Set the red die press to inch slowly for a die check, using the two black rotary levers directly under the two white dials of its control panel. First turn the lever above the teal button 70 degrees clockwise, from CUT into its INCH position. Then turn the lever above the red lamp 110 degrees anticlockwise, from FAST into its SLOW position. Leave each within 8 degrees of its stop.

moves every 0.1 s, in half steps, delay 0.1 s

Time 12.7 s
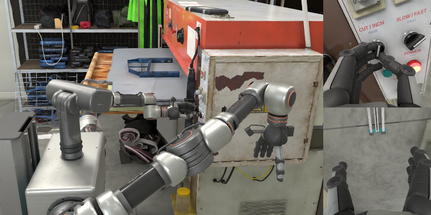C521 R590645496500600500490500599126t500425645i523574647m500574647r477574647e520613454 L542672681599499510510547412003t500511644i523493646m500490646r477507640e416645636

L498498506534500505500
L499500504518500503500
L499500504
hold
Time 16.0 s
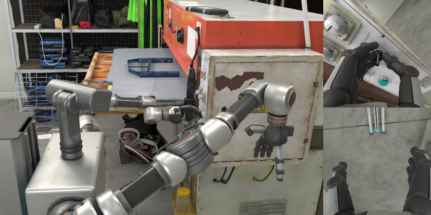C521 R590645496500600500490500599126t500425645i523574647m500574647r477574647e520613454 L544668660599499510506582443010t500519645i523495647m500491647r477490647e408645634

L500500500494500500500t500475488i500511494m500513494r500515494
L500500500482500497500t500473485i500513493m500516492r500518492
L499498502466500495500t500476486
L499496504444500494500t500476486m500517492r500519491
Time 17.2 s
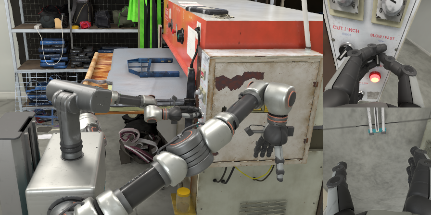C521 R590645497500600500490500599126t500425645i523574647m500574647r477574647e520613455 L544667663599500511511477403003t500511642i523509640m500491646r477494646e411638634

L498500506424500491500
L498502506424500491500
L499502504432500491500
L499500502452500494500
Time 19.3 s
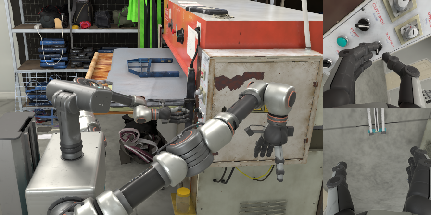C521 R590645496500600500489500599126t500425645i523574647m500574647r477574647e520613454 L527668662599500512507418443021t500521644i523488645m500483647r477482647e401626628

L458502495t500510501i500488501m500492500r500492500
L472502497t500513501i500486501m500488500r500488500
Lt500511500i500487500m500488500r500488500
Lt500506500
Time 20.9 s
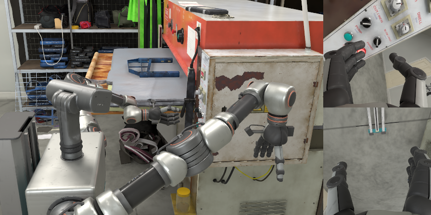C521 R590645496500600500490500599126t500425645i523574647m500574647r477574647e520613454 L518668661599500511507418443051t500535645i523467647m500467647r477467647e397623626

done
